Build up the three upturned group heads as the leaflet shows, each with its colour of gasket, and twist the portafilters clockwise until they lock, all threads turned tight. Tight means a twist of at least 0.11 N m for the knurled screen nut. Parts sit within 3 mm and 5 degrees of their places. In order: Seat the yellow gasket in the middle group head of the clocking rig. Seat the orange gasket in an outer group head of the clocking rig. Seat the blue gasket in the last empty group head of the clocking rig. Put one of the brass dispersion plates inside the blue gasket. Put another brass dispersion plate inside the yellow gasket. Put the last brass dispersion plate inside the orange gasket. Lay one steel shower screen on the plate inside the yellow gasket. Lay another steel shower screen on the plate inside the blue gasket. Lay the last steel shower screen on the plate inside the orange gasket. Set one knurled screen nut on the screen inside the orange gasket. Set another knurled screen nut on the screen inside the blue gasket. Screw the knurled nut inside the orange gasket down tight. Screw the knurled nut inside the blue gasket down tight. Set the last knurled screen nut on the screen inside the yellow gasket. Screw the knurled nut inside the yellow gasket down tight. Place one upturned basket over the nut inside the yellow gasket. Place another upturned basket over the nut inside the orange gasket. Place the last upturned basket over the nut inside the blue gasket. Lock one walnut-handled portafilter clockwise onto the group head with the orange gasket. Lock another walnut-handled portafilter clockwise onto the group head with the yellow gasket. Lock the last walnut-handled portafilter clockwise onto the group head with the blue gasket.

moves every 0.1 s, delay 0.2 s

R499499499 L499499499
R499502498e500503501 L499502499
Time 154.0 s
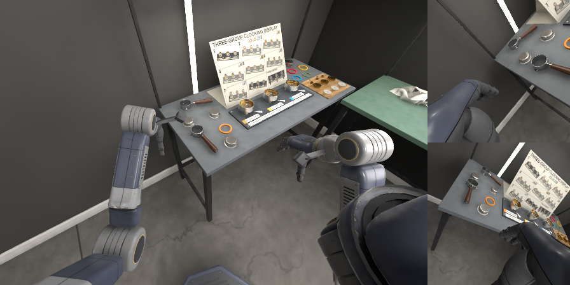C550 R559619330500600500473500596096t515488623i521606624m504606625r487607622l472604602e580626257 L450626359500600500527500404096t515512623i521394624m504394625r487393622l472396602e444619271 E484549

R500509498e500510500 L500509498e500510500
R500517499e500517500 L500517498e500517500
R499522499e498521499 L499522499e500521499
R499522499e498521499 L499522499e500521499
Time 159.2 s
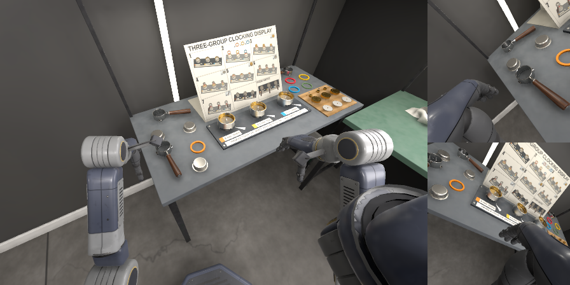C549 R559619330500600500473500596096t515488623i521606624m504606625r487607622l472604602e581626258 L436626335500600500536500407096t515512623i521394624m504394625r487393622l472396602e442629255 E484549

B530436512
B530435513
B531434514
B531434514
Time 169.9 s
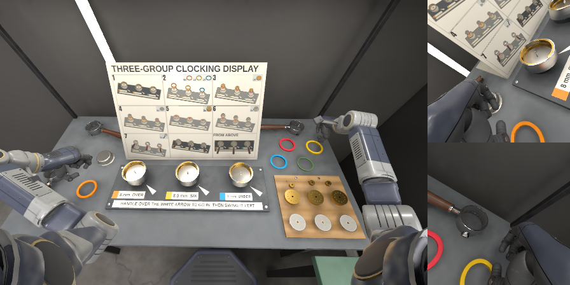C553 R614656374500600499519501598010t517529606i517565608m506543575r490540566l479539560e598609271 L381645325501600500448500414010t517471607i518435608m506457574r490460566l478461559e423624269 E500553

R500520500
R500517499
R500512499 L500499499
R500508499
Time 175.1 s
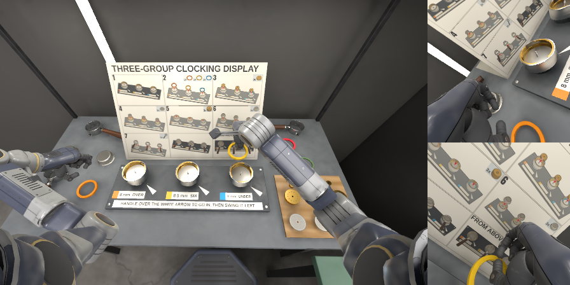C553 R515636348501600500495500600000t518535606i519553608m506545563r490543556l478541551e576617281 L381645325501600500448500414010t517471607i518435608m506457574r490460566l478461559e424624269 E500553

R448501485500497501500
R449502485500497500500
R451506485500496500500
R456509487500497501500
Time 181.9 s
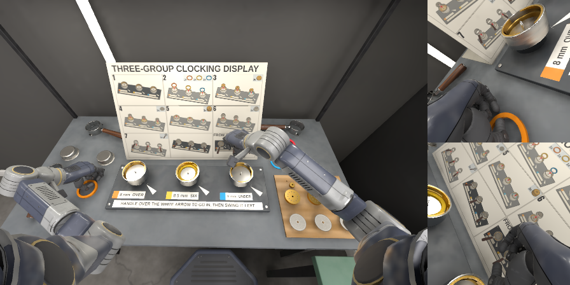C553 R523641344499600508440493580009t517530606i518564608m506543574r490540566l479539559e599610269 L382668325500600500448500414003t517466607i518440608m506457574r490460566l478461559e428627265 E500553

R551501509497486499500 Lt500497500i500505500
R548502509497486499500 Li500505500
R543502508498488499500 Lt500500499i500501499
R535504506498490499500 Lt501498497i501503497m500500498r500500498l501500499
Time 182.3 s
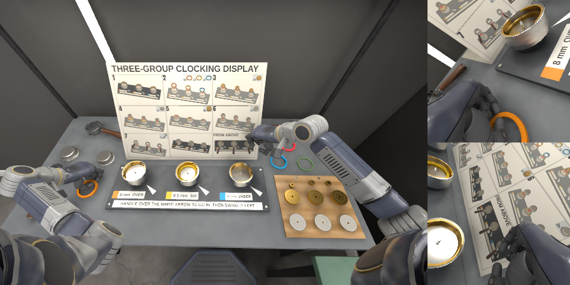C553 R546642349500600503425497566009t517530606i518564608m506543574r490540566l479539559e607602266 L382667325500600500448500414000t517465607i519445609m506457574r490460566l478461559e428627265 E500553

R525505504498492500500e504492505 Lt501496497i501504497m500500497r500500497l501499497
R516506502499494500500 Lm500500497
R509505500 Lt500495498i501504498m500500497r500500497
R503502499500499500500 Li501505498m500500497r500500497l500500498
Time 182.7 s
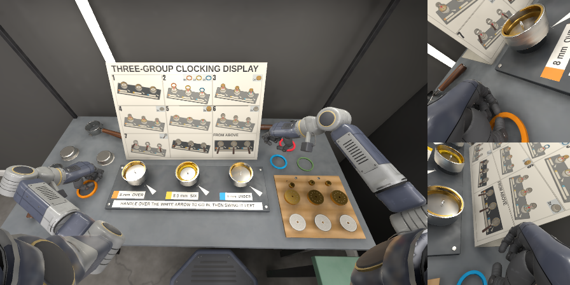C553 R560644352500600500416499554009t517530606i518564608m506543574r490540566l479539559e609599267 L382667325500600500448500414000t518465606i519446608m507457572r490460564l479461557e428627264 E500553

Lm500500497l500500498
Lm500500497r500500497l500500498
Lm500500497l500499498
Lm500500497r500499497l500499498
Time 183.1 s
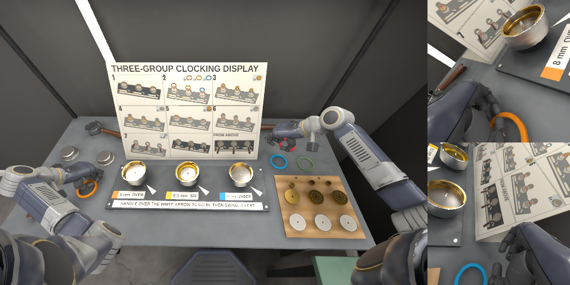C553 R561645352499600500415499553009t517530606i518564608m506543574r490540566l479539559e609599267 L382667325500600500448500414000t518465606i519446608m507457568r490460561l479460555e428627264 E500553

hold
Lm500500497r500499498l500499498
hold
R499500499
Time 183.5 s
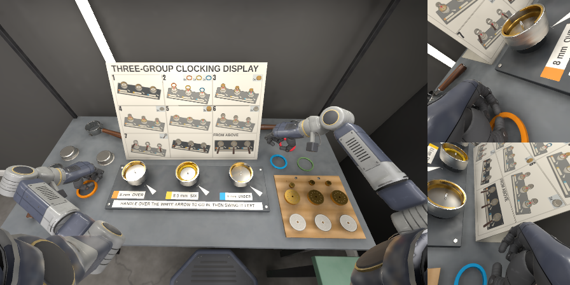C553 R561645352500600500415500553009t517530606i518564608m506543574r490540566l479539559e609599267 L382667325500600500448500414000t518465606i519447608m507457565r490459558l478459552e428627264 E500553

Lm500498499r499499499
hold
hold
L500497499
L500494499
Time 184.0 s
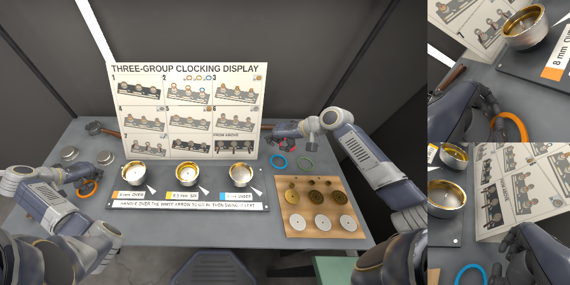C553 R561645352500600500415500553009t517530606i518564608m506543574r490540566l479539559e609599267 L382667325500600500448500414000t518465606i519447608m507455563r490458556l478458551e428627264 E500553

L500490499
L501484499
L504475500
L508468501
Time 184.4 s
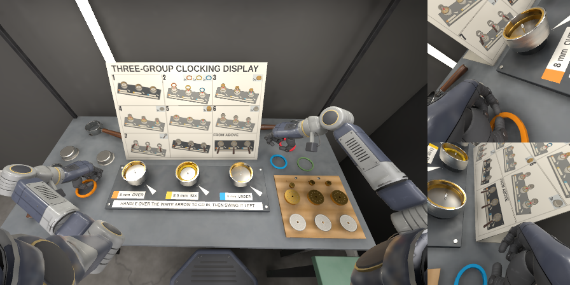C553 R561645352500600500415500553009t517530606i518564608m506543574r490540566l479539559e609599267 L382664325500600500448500414000t518465606i519447608m507455563r490458556l478458551e428627265 E500553

L517463503
L527463506
L538472509500500500500
L545482510
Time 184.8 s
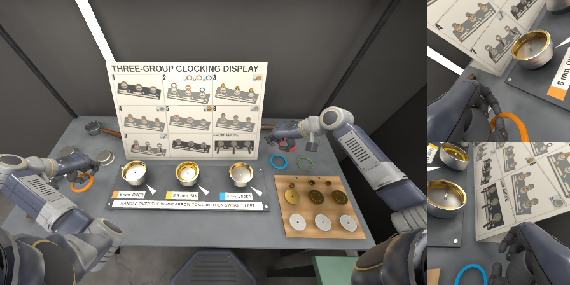C553 R561645352500600500415500553009t517530606i518564608m506543574r490540566l479539559e609599267 L387650327499600500448500414000t518465606i519447608m507455563r490458556l478458551e429627266 E500553

L548490511
L549496511
L547500511
L542503510
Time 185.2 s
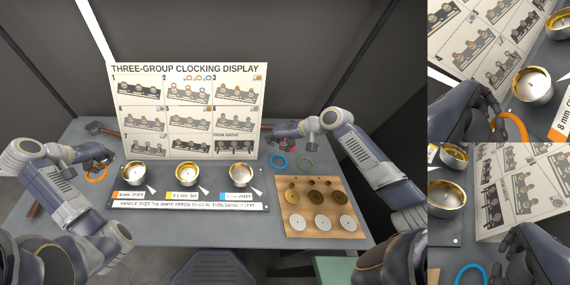C553 R561645352500600500415500553009t517530606i518564608m506543574r490540566l479539559e609599267 L407643331499600500448499414000t518465606i519447608m507455563r490458556l478458551e437629262 E500553

L535504507
L527505505
L518506504
L511507502
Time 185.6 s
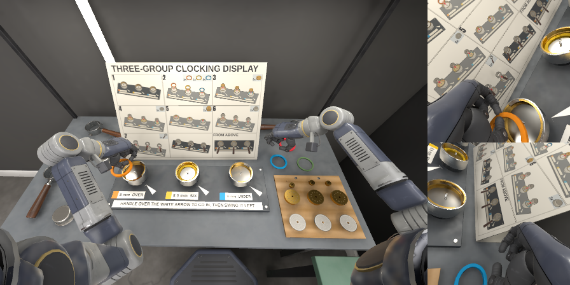C553 R561645352500600500415500553009t517530606i518564608m506543574r490540566l479539559e609599267 L425644336499600500448499414000t518465606i519447608m507455563r490458556l478458551e441631258 E500553

hold
hold
hold
L500500499505500499500
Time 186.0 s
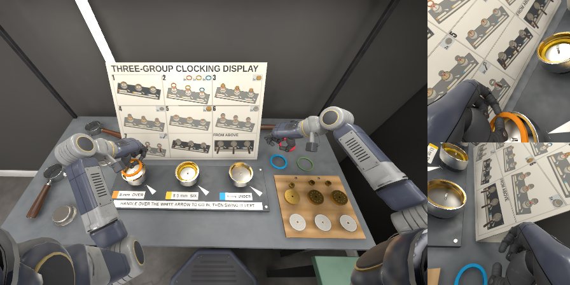C553 R561645352500600500415500553009t517530606i518564608m506543574r490540566l479539559e609599267 L429646337499600500448499414000t518465606i519447608m507455563r490458556l478458551e442631256 E500553

L500500499509500498500
L499501498510500497500
L499502498510500495500
L498504498510500494500
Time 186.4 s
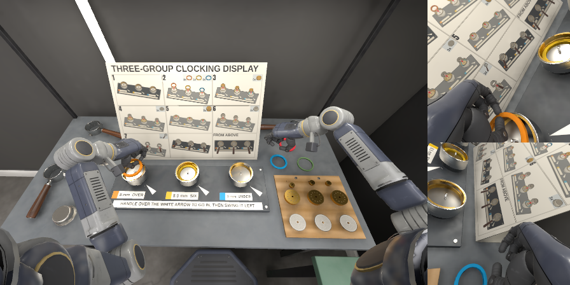C553 R561645352500600500415500553009t517530606i518564608m506543574r490540566l479539559e609599267 L429646337501600508448508415000t518465606i519447608m507455563r490458556l478458551e444632251 E500553

L498505498510500494500
L498505497508500495500
L499505497506500497500
L499505498504500498500
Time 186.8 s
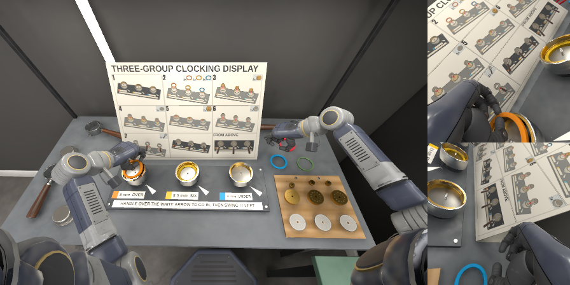C553 R561645352500600500415499553009t517530606i518564608m506543574r490540566l479539559e609599267 L429648337510597523450525417000t518465606i519447608m507455563r490458556l478458551e446633245 E500553

L499504498t501496499i501505496r500499499
L500502499501500499500
L500501499
hold
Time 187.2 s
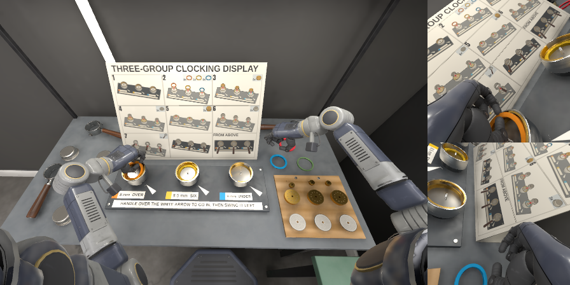C553 R561645352500600500415499553009t517530606i518564608m506543574r490540566l479539559e609599267 L429650337512595528450530418000t518465606i520447608m507455563r490457556l478458551e447633243 E500553

hold
Lt500497499i500504498
Lt500499499i500501499
Lt500501500i500499500
Lt500503500i500498500
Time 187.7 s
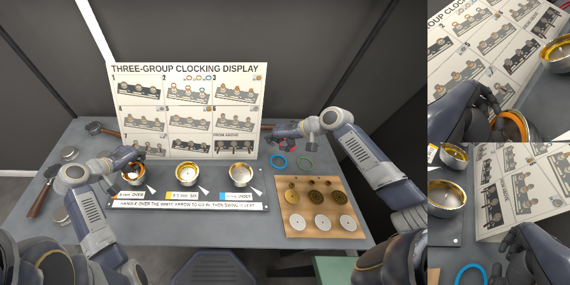C553 R561645352500600500415499553009t517530606i518564608m506543574r490540566l479539559e609599268 L429650337513595528451530419000t518465606i520446608m507455563r490457556l478458551e447633243 E500553

Lt500504501i500497500
Lt500505500i500496499
Lt500504501i500497500
Lt500503500
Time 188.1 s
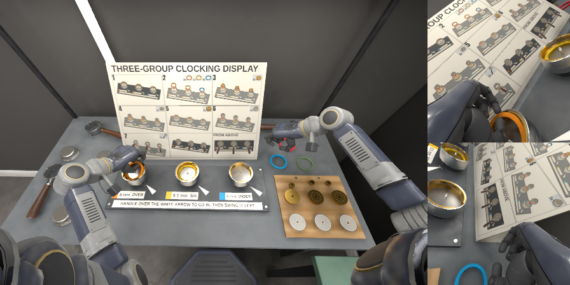C553 R561645352500600500415499553009t517530606i518564608m506543574r490540566l479539559e608599268 L429650337513595528450530419003t518467606i520444608m507455563r490457556l478458551e447633243 E500553

hold
L498501498496500500500t501503501
L498501498493501500500
L498501498492501502500
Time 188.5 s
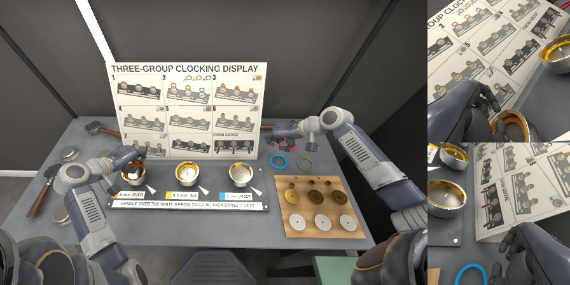C553 R561645352500600500415499553009t517530606i518564608m506543574r490540566l479539559e608599268 L429650337512596527450529418006t518469606i520441608m507455563r490457556l478458551e447633244 E500553

L498501497493500503500t500502501
L499500497496500502500
hold
hold
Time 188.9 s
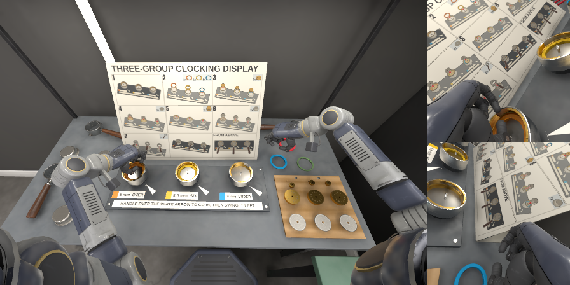C553 R561645352500600500415500553009t517530606i518564608m506543574r490540566l479539559e609599267 L428651335510598516449519416008t519471607i520441608m507455563r490457556l478458551e445633247 E500553

Lt499500500
R499500499
R499506499 L499498500t499499500
R499514499500499499500 L499495500
R498522500 L500492499499498501500t500497499i499498500m500501504r500501502l500501501
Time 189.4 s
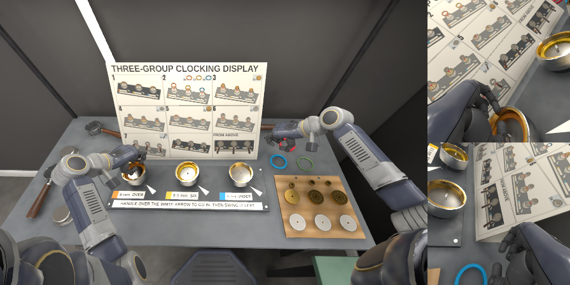C553 R561645352500600500415499553009t517530606i518564608m506543574r490540566l479539559e608600267 L428651335509598515449518416008t518471607i520441608m507455563r490457556l478458551e445633248 E500553

R497527500 L500489499498495501500t500497499m500501506r500502506l500501503
R498528499 L500485500496492501500i499498500r500501505
R499525499500499500500e494506502 L500481500495489501500t500498500m500500506r500501503l501501506
R499520500 L500478500494487502500t500499500m500500505r500500502
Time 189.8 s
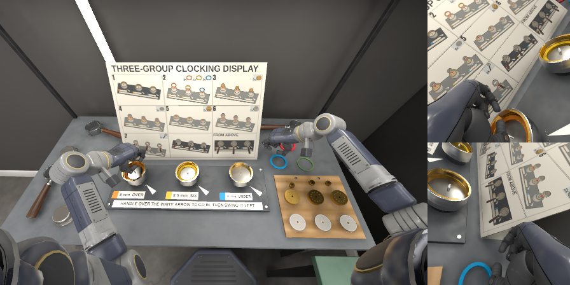C553 R560656352500600500415500552009t517530606i518564608m506543574r490540566l479539559e605604267 L428647335508599513453515413006t518468606i519440608m507456567r490459559l478459553e445633249 E500553

R499516500 L499477501493486503500m500501505r500500502
R500512499 L498479501494488502500r500500502l500501502
R500508499t500504500i500496500 L498484500495490502500r500500502l500500501
R499504499i501495500 L496491500497493502500r500500502l500500501
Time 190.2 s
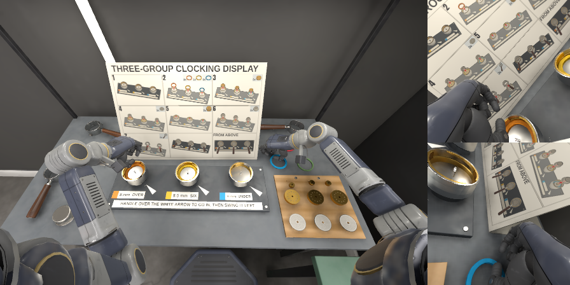C553 R560665352500600500414500551009t517530606i518564608m506543574r490540566l479539559e603606267 L428637336502600505471505404004t518467606i518439608m507456573r490459563l479460558e443632254 E500553

Ri501495500 L495497501498495501500r500500502l501500501
Rt501500500i501495500
R500499499t500497500i500495500 L499500500r500501501
Ri500495500
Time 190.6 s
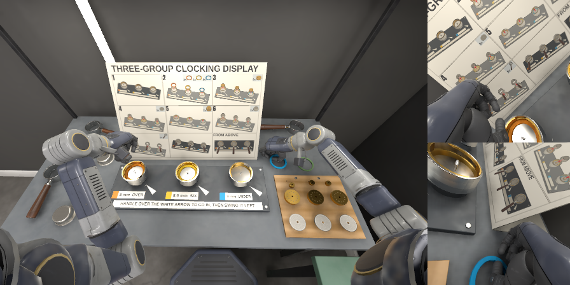C553 R560667352500600500414500551003t517533606i518560608m506543574r490540566l479539559e602607267 L426634336500600501481501402004t518467606i518439608m507457574r490459565l479461559e443631257 E500553

Ri501495500 L499499499
Rt500500501i500499499
Rt500504499i500498498m500500499r500500499
Rt500504500i500497500m500500501r500501500
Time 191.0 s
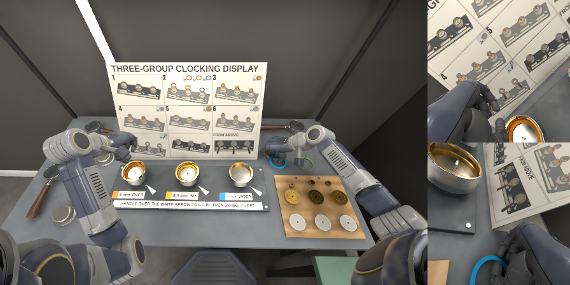C553 R560667352500600500414500551003t517530606i519554608m506543574r490540566l479539559e602607267 L426634336500600500481500402004t518467606i518439608m507457574r490460566l479461560e442631257 E500553

Rt500505500r500500501
Rt500501501i500500501r500500501
R500498499t500502499i500499499m500500499r500500499
R500495499t501504497i501497497m500500497r500500497l501500498
